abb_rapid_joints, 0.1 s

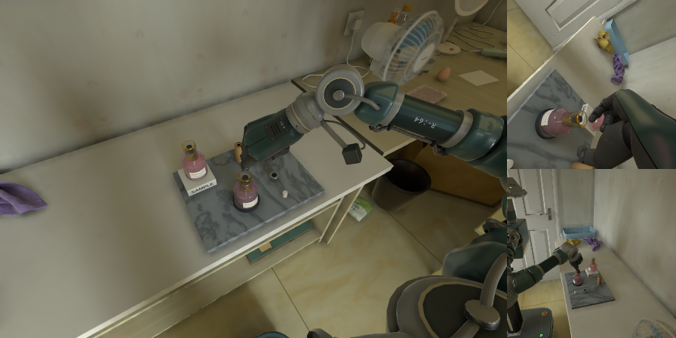R joints 59 78 -54 124 -73 58 119, 435 -172 148, 37 7 -93, -7 100 5, 25, tips 15 19 124, 16 75 126, 6 44 74, -10 40 66, -22 39 59. Torso joints 585. Camera 123 -34 541, 59 -24 -77, -38 -92 0
MoveAbsJ [58.7,77.5,-54.2,124.3,-72.5,57.6,118.8], vmax, fine, tool0;
g_MoveTo 24.8;
Set_thumb [14.6,19.4,124.0];
Set_index [15.5,74.6,125.8];
Set_middle [6.4,43.9,74.0];
Set_ring [-10.3,40.0,66.3];
Set_little [-21.6,38.8,59.4];
Set_torso [584.5];

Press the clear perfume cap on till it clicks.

MoveAbsJ [60.5,77.8,-52.9,124.9,-71.2,59.7,120.3], vmax, fine, tool0;
g_MoveTo 33.4;
Set_thumb [14.6,10.9,124.5];
Set_index [14.6,82.6,125.3];
Set_middle [6.2,44.1,73.4];
Set_ring [-10.4,40.0,66.3];
Set_little [-21.1,38.8,59.3];
